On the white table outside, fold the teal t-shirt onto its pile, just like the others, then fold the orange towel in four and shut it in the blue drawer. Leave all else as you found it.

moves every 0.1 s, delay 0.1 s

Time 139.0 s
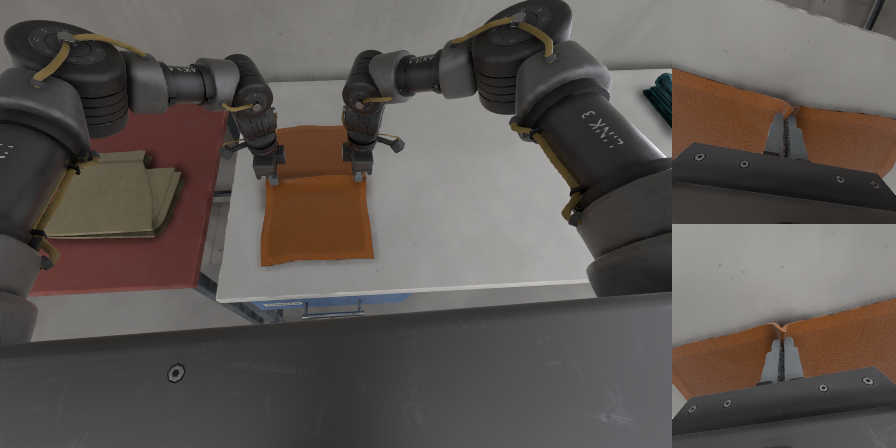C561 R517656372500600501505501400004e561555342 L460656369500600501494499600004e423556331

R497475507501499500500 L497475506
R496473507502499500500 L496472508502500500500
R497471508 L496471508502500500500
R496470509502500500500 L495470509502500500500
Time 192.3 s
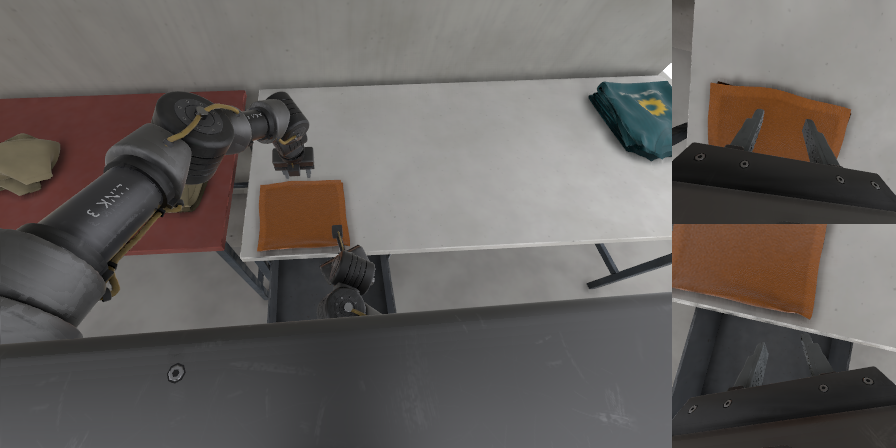C561 R505683323489587547588486546048e555643248 L473677390499598522600500506055e450576327

Re528497540
Re525495541
Re523493540
Re521491537
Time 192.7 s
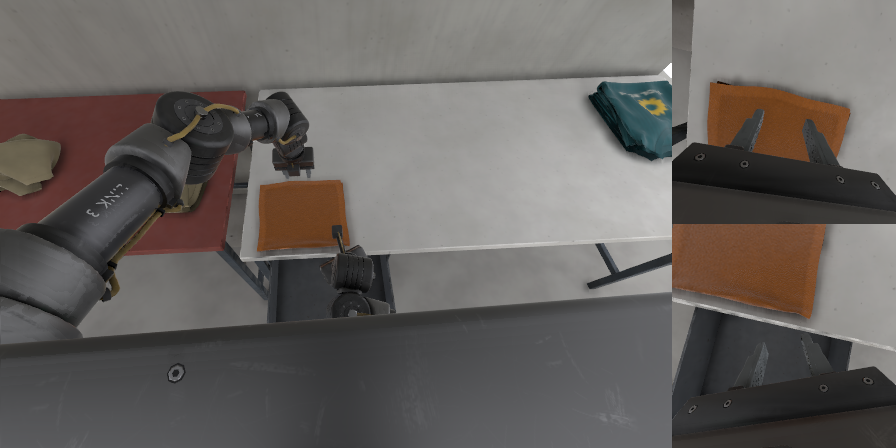C561 R504683323489587547588486546048e565642266 L472676390498597522600500506055e449576328

Re519490532
Re518490528
Re517491522
R497499502499502501500e510495512 L500502500
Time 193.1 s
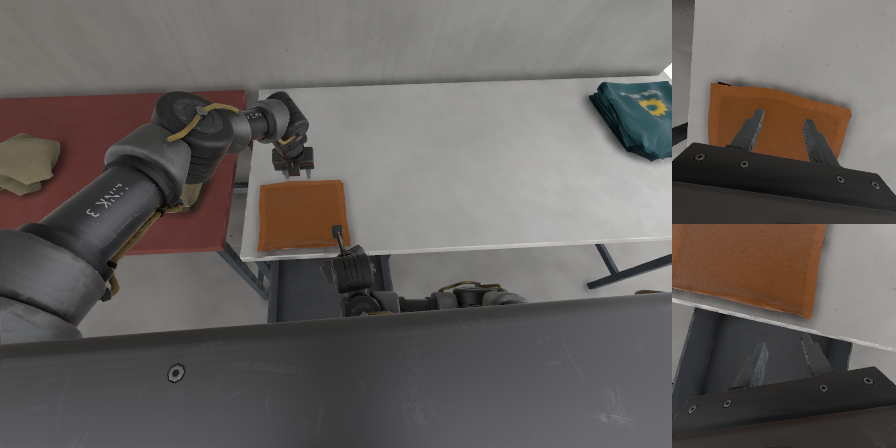C561 R505684323490587547588486545048e573638279 L473676390499597522600500506055e449576327

R489500509497506502500e494501498 L500508500
R483501515494509502503 L500513500501500500500
R479501516493510502500 L501514499
R478501516494510502500 L501512500501500500500
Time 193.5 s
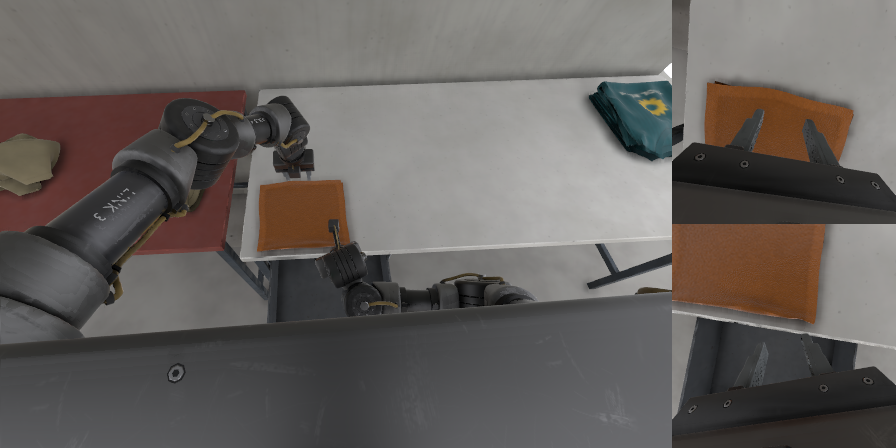C561 R501684327491589544591489539048e571638281 L472679390498597523600500506055e451579326

R477502516495510502500 L501513499501500500500
R481502513495508501500 L500510500
R489501507497504501500 L500506500
Re501499502
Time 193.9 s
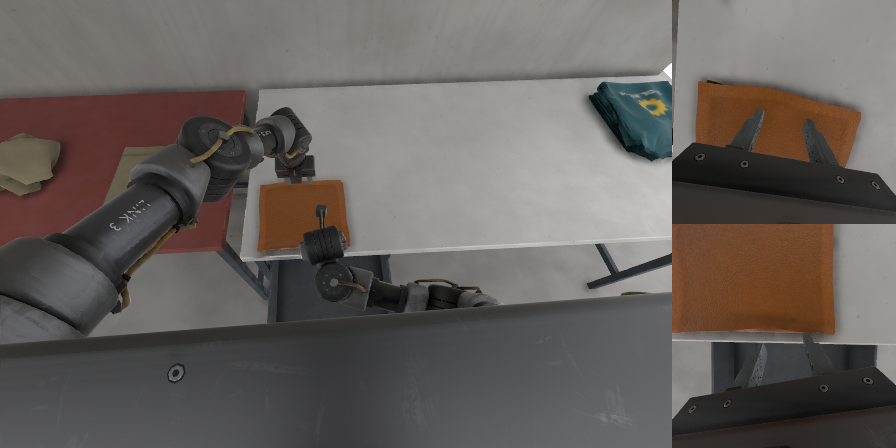C561 R492685333495593537596494527051e556638278 L473684390498597524600500506055e454584324

R497500502500502500500e502499503 L501502499
R489501508498505501500e486497503 L501505499501500500500
R484502511496506501500e477497500 L501507500
R488501506497504501500e488498501
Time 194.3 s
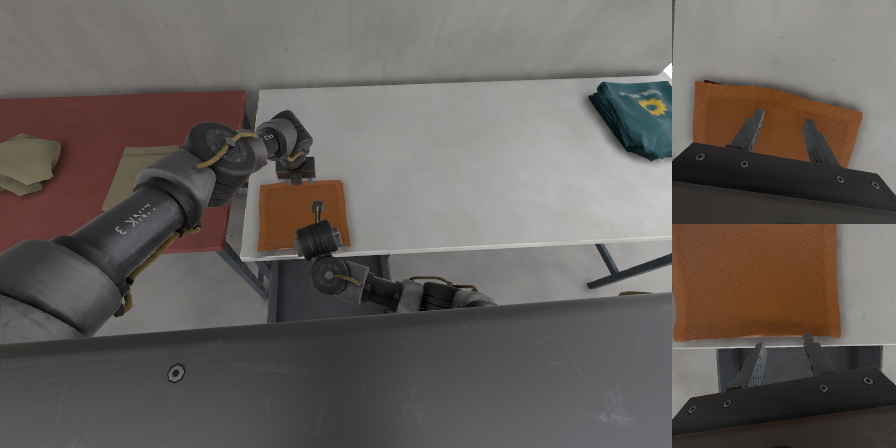C561 R489685335496593536597495523051e552638279 L473686390498597524600500506055e455585323

R496500502e504499503
Re511501503
Re511501503
R500499501500500501503 L501500500
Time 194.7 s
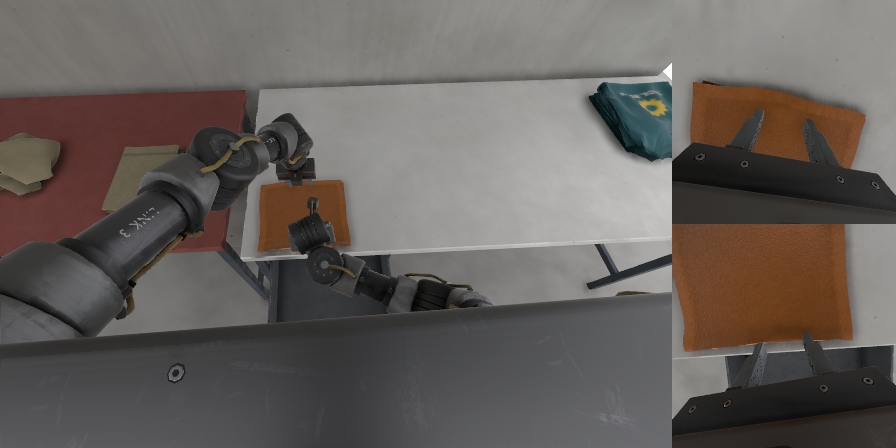C561 R487685337497594534598496519051e552637279 L473687390499597525600500506055e457586322

R492501507498503501500e493498502 L499504500
R485503511496506501500e479495503 L499507499
R488502509497505501500e483495504
R495500503e497498504 L500501501501500500500
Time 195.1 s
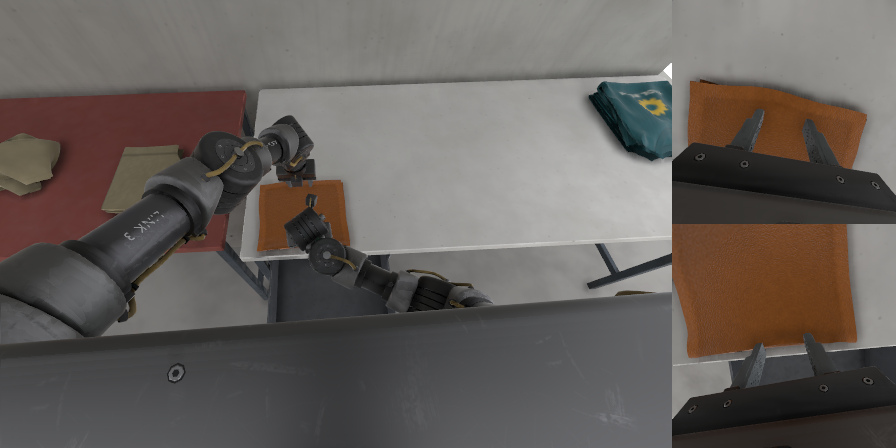C561 R485686339497595532599497517054e549636280 L473688390498597525600500506055e458588321

Re506500504
R501500500500500500500e507500505
Re506499505
L499500500
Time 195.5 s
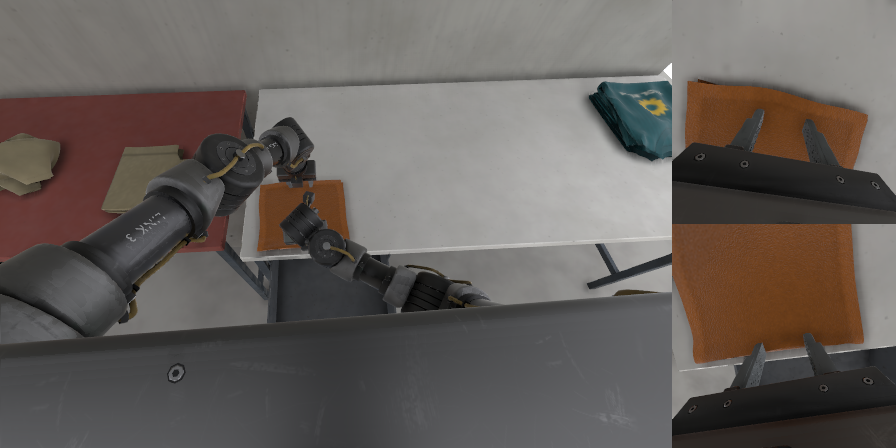C561 R482686340498595530599498514054e549636282 L473688390499597525600500506055e458589321

Re503499504
R499501501 L500501499
R495505506498503501500 L500503500e509508494
R490508509497505501500e484493507 L501505500e513512490
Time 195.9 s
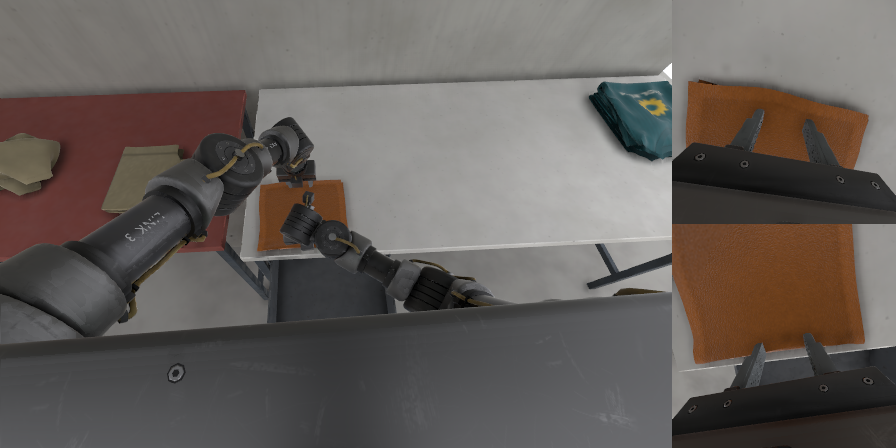C561 R483686340498595531599498513054e551635284 L473688390499597525600500506055e458589321

R489510509497505501500e483492509 L501506500
R492509507498504501500e488493508 L500504500
R495505504e494495507
Re499497506 L500500500
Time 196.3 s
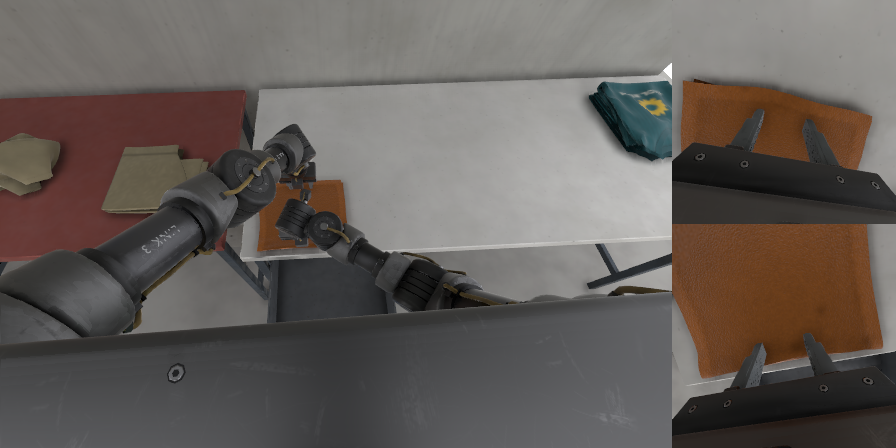C561 R479690344498596527600500507054e545632287 L473691390499597525600500506055e462593317

hold
R499502502499501500500 L501501500e498499501
R497503503 L501502500e498499501
R497502502499501500500 Le498500501
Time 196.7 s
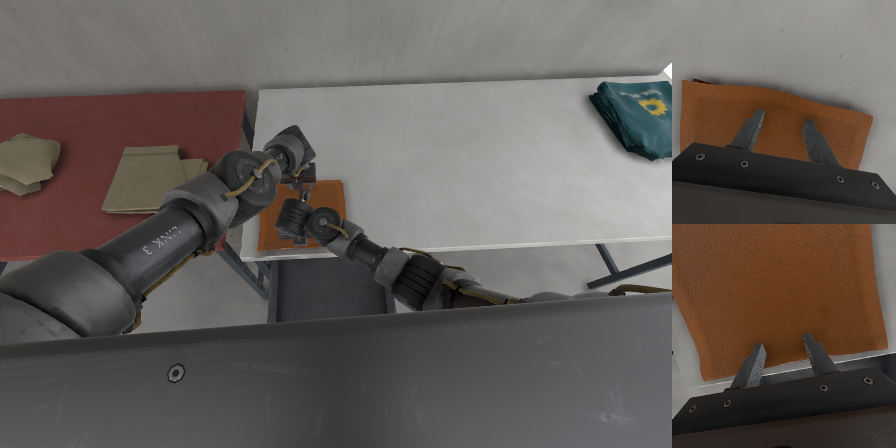C561 R478691344498596527600500506054e544631289 L473691390499597525600500506055e462593317

R499501500
hold
hold
hold
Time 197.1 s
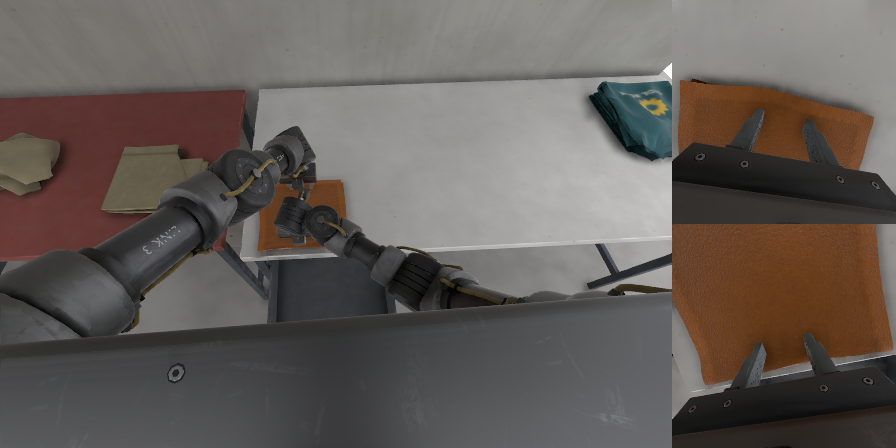C561 R478691345499597526600500505054e543631289 L474691390499597525600500506055e462593318

L500501500
R499502501 L499502500
R500503501 L500502499501500500500
R500503501 L500501500
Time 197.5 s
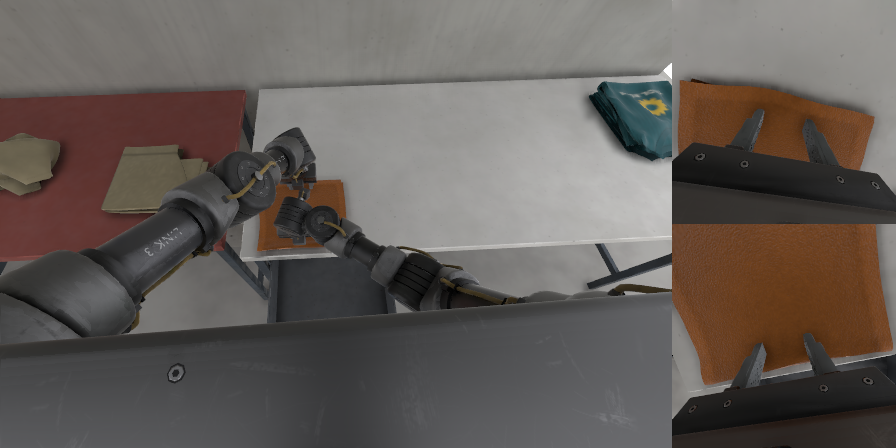C561 R477692345499597526600500505054e543631289 L473692390499597525600500506055e462594317

hold
hold
hold
hold
hold
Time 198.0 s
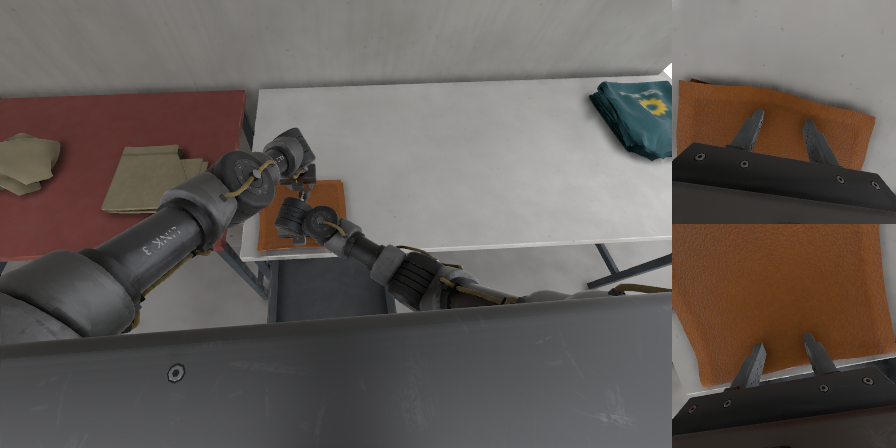C561 R477692345499597526600500505054e543630289 L473692390498597526600500506055e461593317

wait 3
R500501499 L499503499502500500500e494498502
L500503498504500500500e485495507
R500502499 L499502498505500500500e477494509
R500502499 L500500500505500500500e475495508
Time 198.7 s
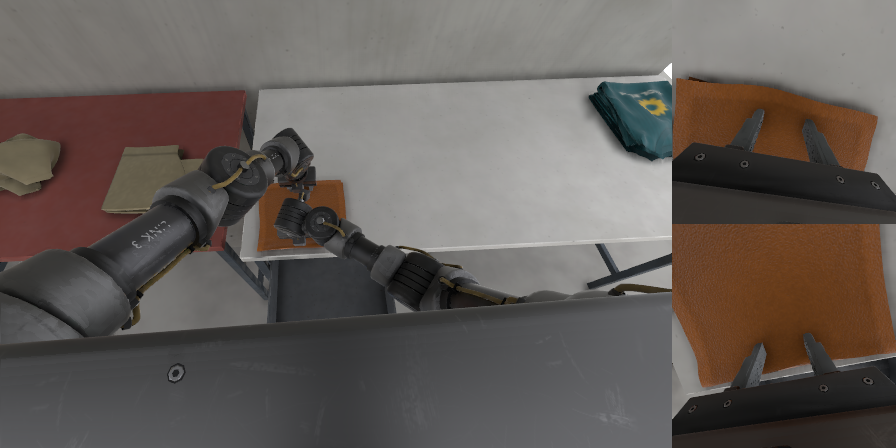C561 R477693345499597526600500505054e542630289 L473693389499596530600500506055e458593319

L500501499506500500500e475497507
R500501499 L501501499505500500500
R500501499501499500500 L501500499503500500497
L501500499501500500509
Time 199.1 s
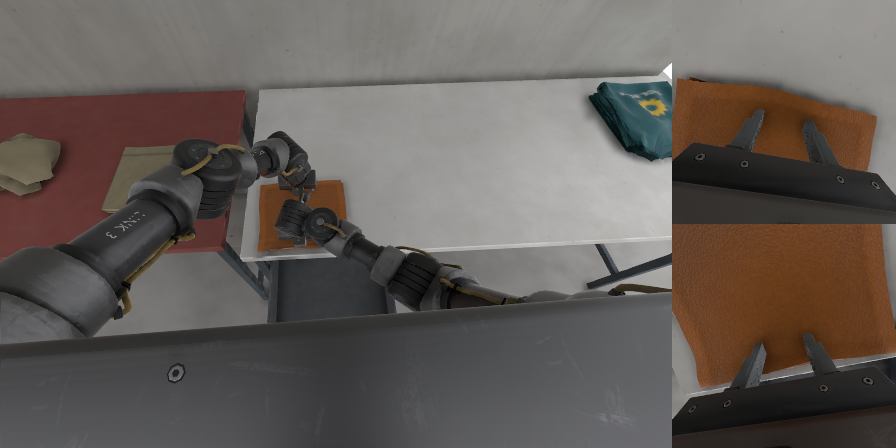C561 R478694345499597526600500505054e543631289 L473694389498593536600500506055e449591321

R501500500500500500500
hold
R500500500
hold
hold
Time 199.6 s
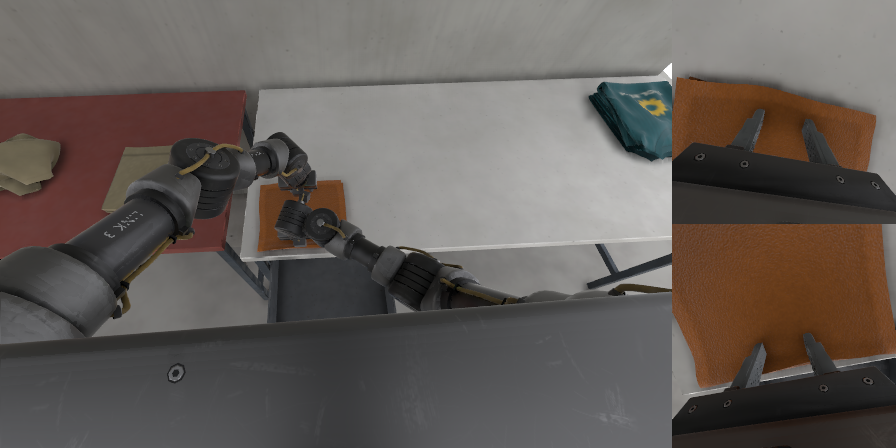C561 R478694345499597526600500505054e543631289 L473694389498593537600500506054e448591321

R500500500 L500500501
R500502500 L500502501
R500503501 L500503501
R500503501 L500503500
R500503501 L500503501
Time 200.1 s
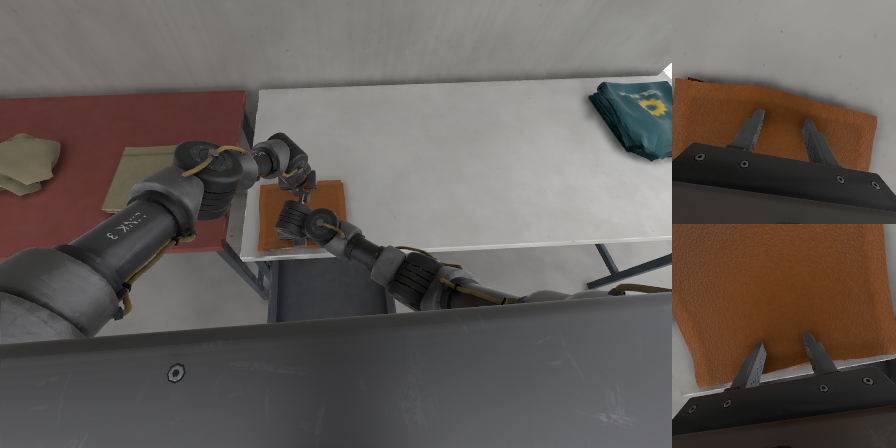C561 R477695345499597526600500505054e543631290 L473694389498593537600500506054e450592321

hold
hold
L500502501
R500503501500500500494 L499503501500500500493
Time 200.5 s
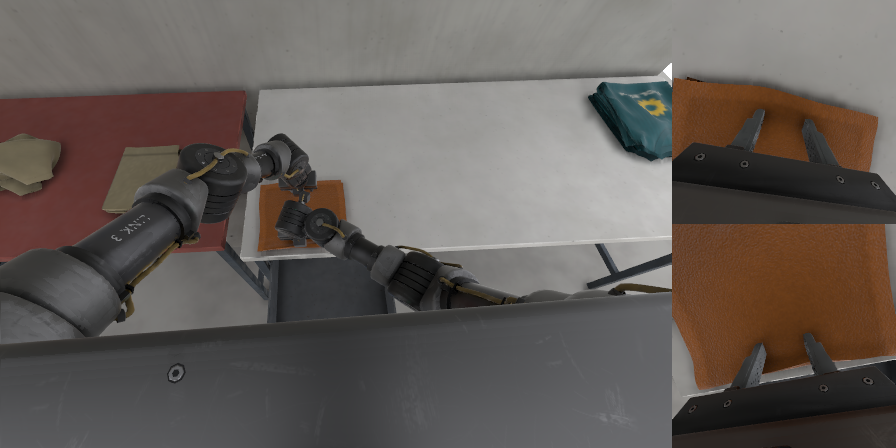C561 R477695345499597526600500505054e543630290 L473695390498593537600500506054e451593321

hold
hold
hold
L500503501
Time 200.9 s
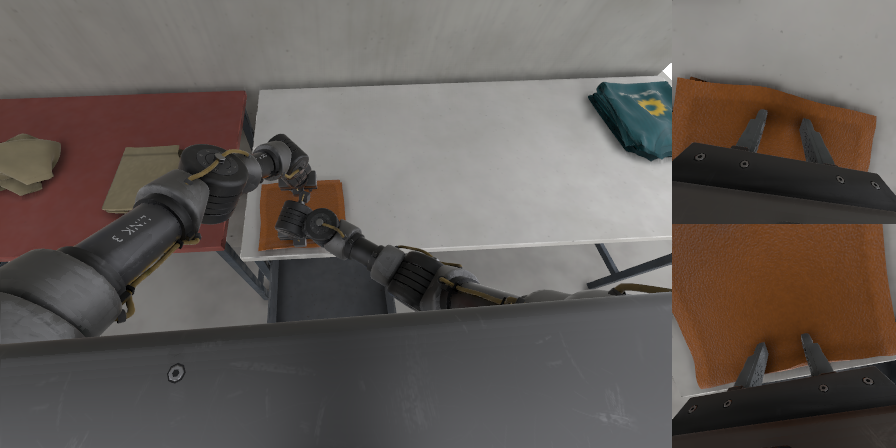C561 R477695346498596526600500505048e542630290 L473695390498593537600500506047e451593321

hold
R501503501500500500495 L500503500500500500496
hold
hold
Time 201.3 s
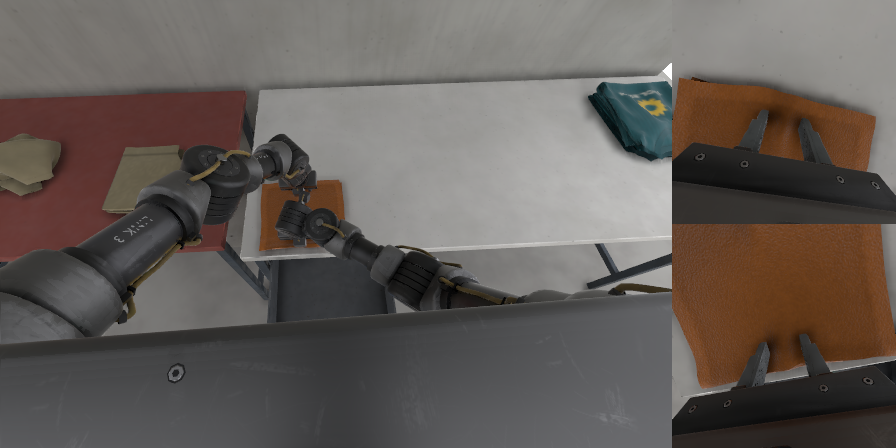C561 R477695346498596526600500505043e542630290 L473695390498593537600500506043e452593320

R500504500
R500504500499500500496 L499503500500500500495
hold
R501503500
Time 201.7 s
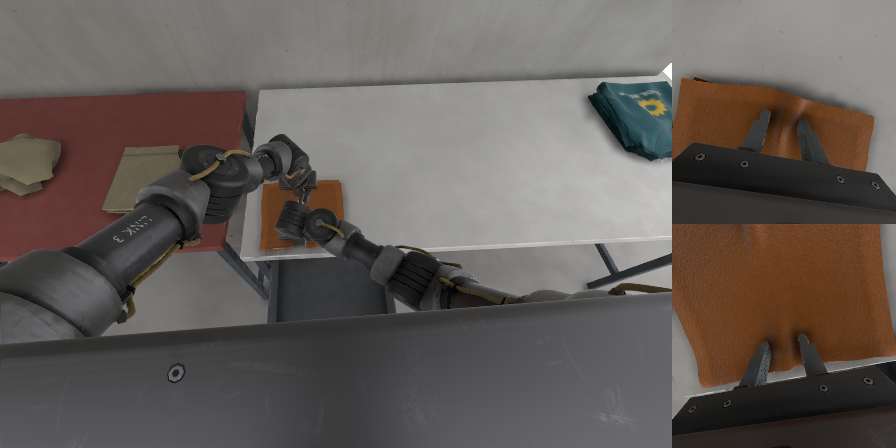C561 R477695346498596527600500505039e542630290 L473695390498593537600500506039e451593321

hold
R501504501500500500494 L499504501499500500495
L499503500
L500503500
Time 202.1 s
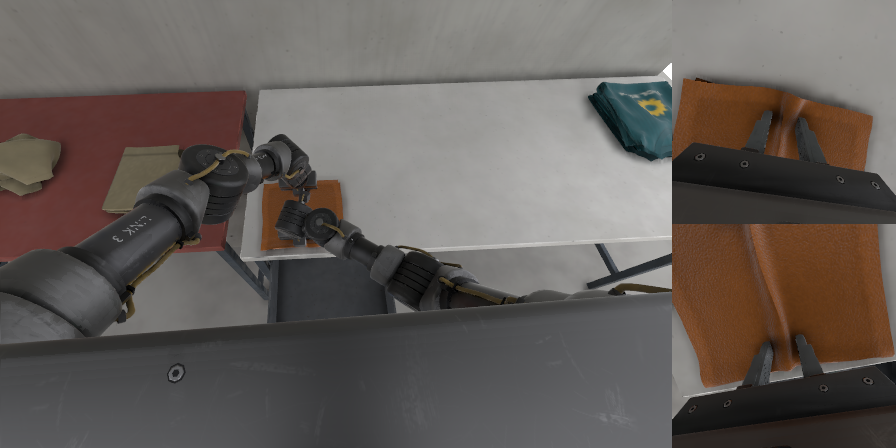C561 R477695346498597526600501505033e542630290 L473695390498593537600500506034e452593320

hold
R501504500500500499496 L500503500500500500495
hold
L499504500
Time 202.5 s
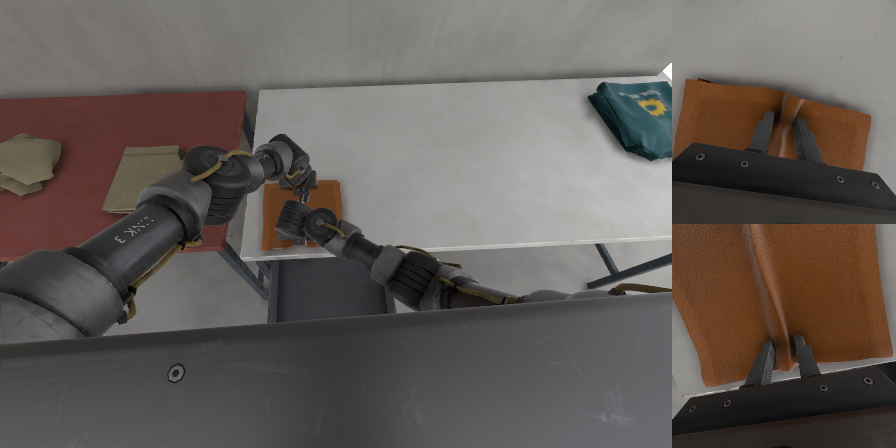C561 R477695346498596526600500505030e542630290 L473695390498593537600500506029e452593320

R501503500499500500500
R501504500499500500494 L499503500500501500495
hold
hold
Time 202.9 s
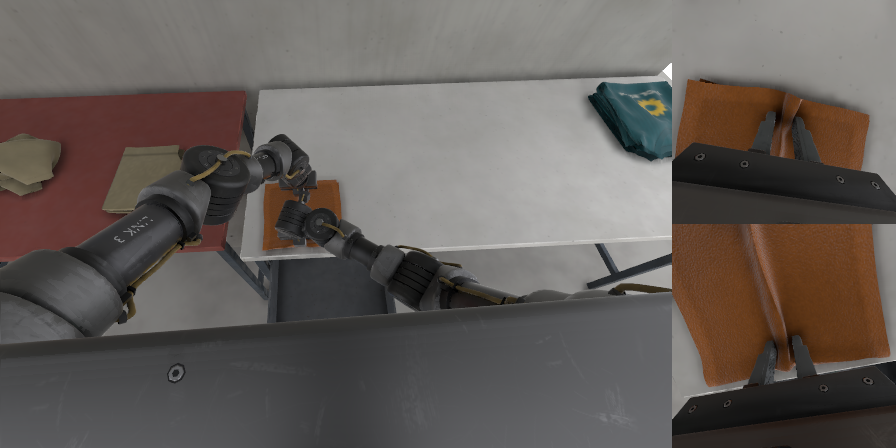C561 R477695346498596526600500505024e542630290 L473695390498593537600500506025e451593321

hold
R501504500500500500496 L499504500499500500495
hold
hold
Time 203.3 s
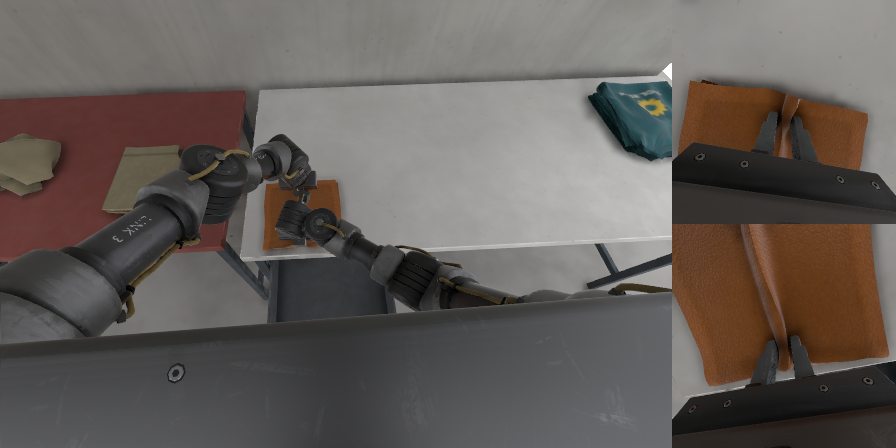C561 R477695346498596526600500505021e542630290 L473695390498593537600500505020e452593320

L499503500
R501504500499500499494 L499503500500500500494
hold
hold
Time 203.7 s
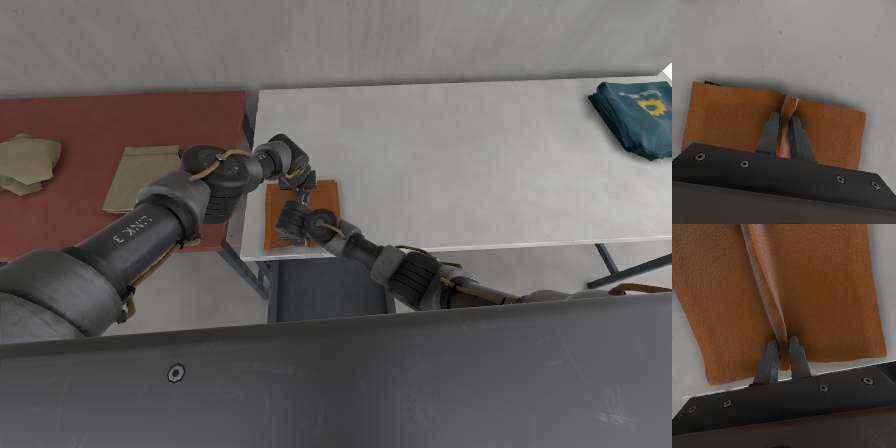C561 R477695346498596526600500505016e542630290 L473695390498593537600500505016e451593321

hold
R501504500500500500492 L500504500500499500492
R501504500500500500492 L499504500500499500492
R501504500499500500495 L499504500500500500495
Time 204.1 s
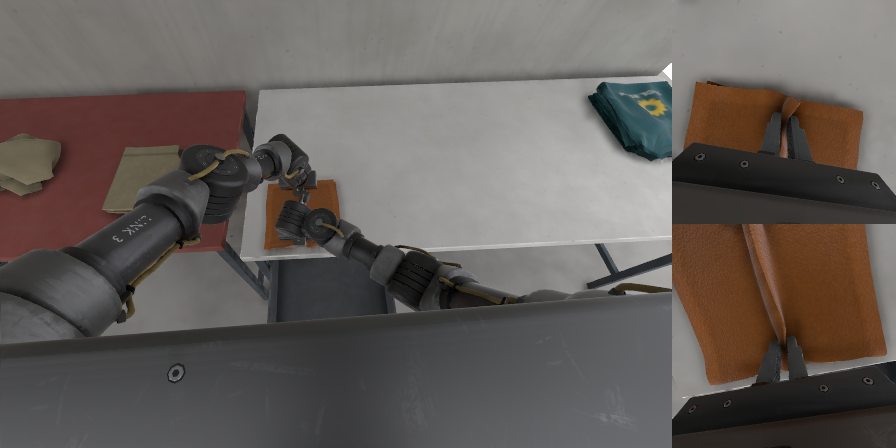C561 R477695346498596526600500505011e542630290 L473695390498593537600500505011e451593321

R501504500499500500495 L499503500499500500495
R501504500499500500495 L499503501499500500495
R501504500500500500495 L499504501500500500495
hold
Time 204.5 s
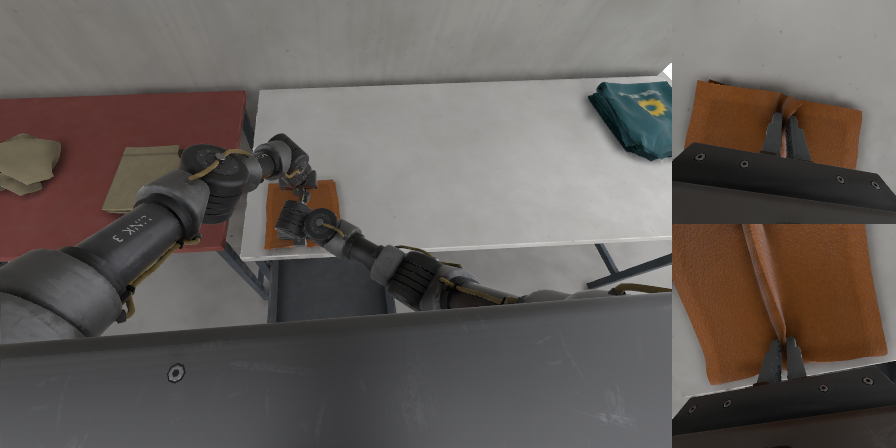C561 R477695346498596526600501505009e543630290 L474695390498593537600500505009e452593321

hold
hold
Re501498506
Re502494513
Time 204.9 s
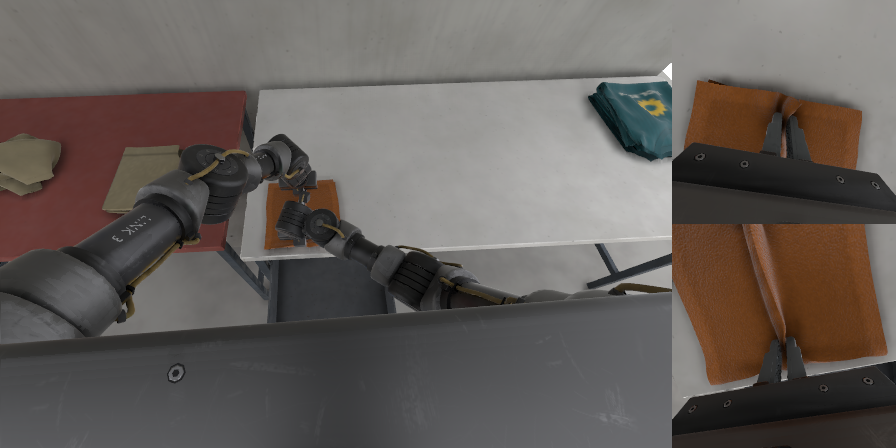C561 R477695346498596527600501505009e543630291 L474695390498593537600500505009e451593321

R501504501e502491517
Re500490518
Re499488519
Re498486521
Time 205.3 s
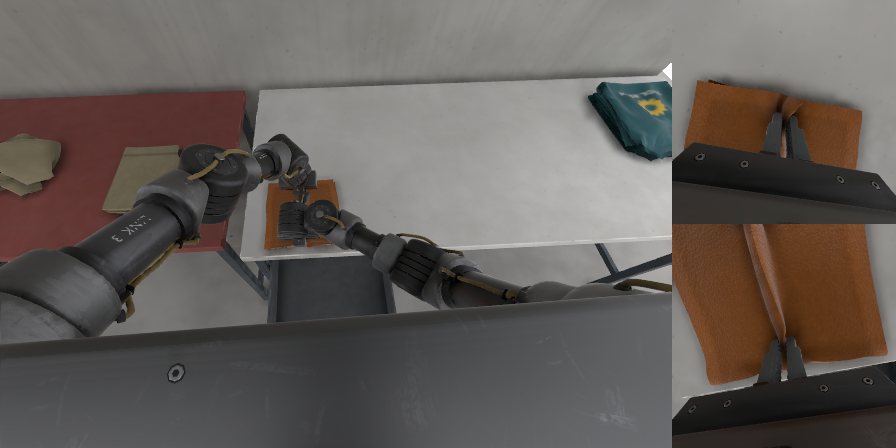C561 R477695346498596527600500505009e543627297 L473694390498593537600500505009e451593321

Re497483522
Re495482521
Re494480521
R501504500e493480521
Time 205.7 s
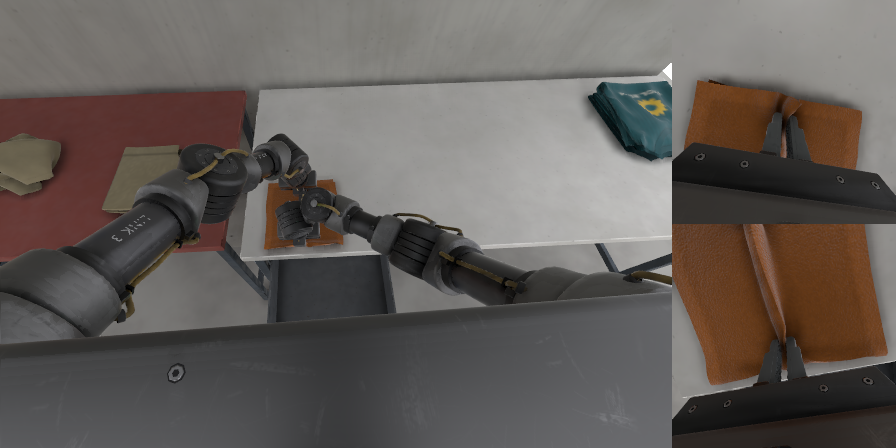C561 R477695346498596527600501505009e542621305 L473694390498593537600500505009e451593321

Re492479520
R502503500498499499500e492480517 L499503501
R502501500498498499500e494486511 L499501501500498500500
R502497499498498499500 L499498501500497501500
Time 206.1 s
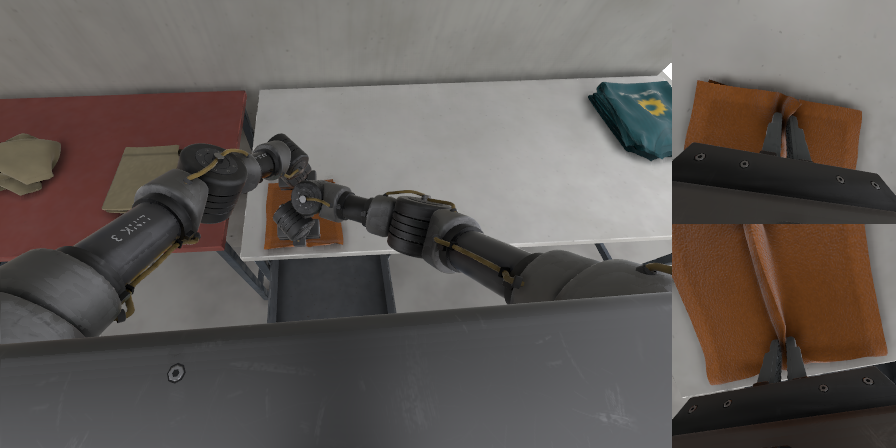C561 R477695346498596527600500506009e540612313 L474694390498593537600500505009e451593321

R501492499 L499493501
R501488499499499500500 L500488500499499500500
R500486499 L499485500
R500484499 L499483500
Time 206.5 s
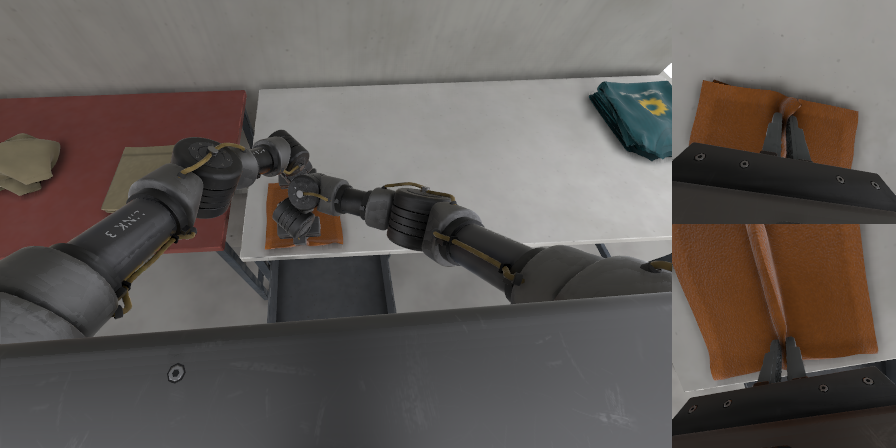C561 R477692345498597525600500508008e539610314 L473692390497593537600500508008e449590322

R500483499 L499483500
R500483499 L500482500
R500484499 L501483500
R500484499 L500483500
